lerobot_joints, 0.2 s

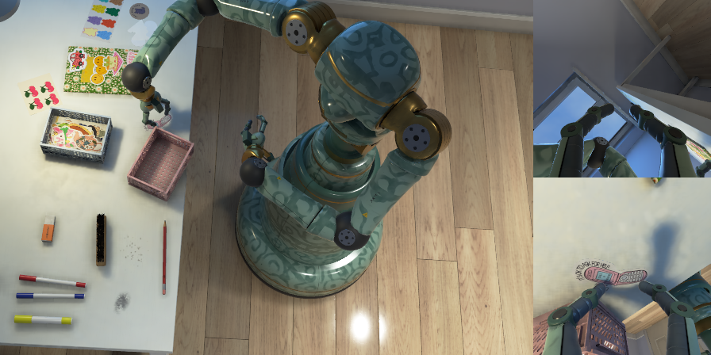R joints 32 68 -37 92 -94 87 11, 339 -333 20, -15 25 -96, -99 -6 14, 29, tips 0 -20 96, 0 20 97. L joints 48 11 -79 97 -74 60 61, 185 -165 63, -66 -66 -35, 69 -35 -64, 14, tips 0 12 97, 0 -12 97. Torso joints 302. Camera 865 349 1669, -34 -22 -91, -72 68 11
{"right_j1.pos": 32.1, "right_j2.pos": 68.5, "right_j3.pos": -36.7, "right_j4.pos": 92.5, "right_j5.pos": -93.9, "right_j6.pos": 86.6, "right_j7.pos": 11.3, "right_grip.pos": 35, "right_thumb_x.pos": 0.0, "right_thumb_y.pos": -20.1, "right_thumb_z.pos": 96.5, "right_index_x.pos": 0.0, "right_index_y.pos": 20.1, "right_index_z.pos": 96.7, "left_j1.pos": 47.8, "left_j2.pos": 11.1, "left_j3.pos": -78.9, "left_j4.pos": 97.0, "left_j5.pos": -74.3, "left_j6.pos": 59.9, "left_j7.pos": 60.9, "left_grip.pos": 16, "left_thumb_x.pos": 0.0, "left_thumb_y.pos": 12.3, "left_thumb_z.pos": 96.6, "left_index_x.pos": 0.0, "left_index_y.pos": -12.1, "left_index_z.pos": 97.1, "t1.pos": 301.6}

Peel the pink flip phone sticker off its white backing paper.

{"right_j1.pos": 31.8, "right_j2.pos": 67.7, "right_j3.pos": -37.1, "right_j4.pos": 91.7, "right_j5.pos": -94.6, "right_j6.pos": 85.9, "right_j7.pos": 10.9, "right_grip.pos": 35, "right_thumb_x.pos": 0.0, "right_thumb_y.pos": -20.0, "right_thumb_z.pos": 96.6, "right_index_x.pos": 0.0, "right_index_y.pos": 19.6, "right_index_z.pos": 97.2, "left_j1.pos": 44.3, "left_j2.pos": 10.3, "left_j3.pos": -78.0, "left_j4.pos": 95.5, "left_j5.pos": -73.9, "left_j6.pos": 54.7, "left_j7.pos": 64.0, "left_grip.pos": 16, "left_thumb_x.pos": 0.0, "left_thumb_y.pos": 12.5, "left_thumb_z.pos": 96.6, "left_index_x.pos": 0.0, "left_index_y.pos": -11.9, "left_index_z.pos": 97.2, "t1.pos": 301.7}
